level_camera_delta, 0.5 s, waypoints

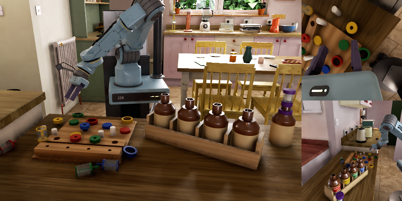R -344 352 1007, -47 74 -49, -59 15 79, 55. Base. Camera 464, 0 35 94, 100 -1 0

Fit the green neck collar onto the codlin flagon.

R502523516500431516500 B500500500
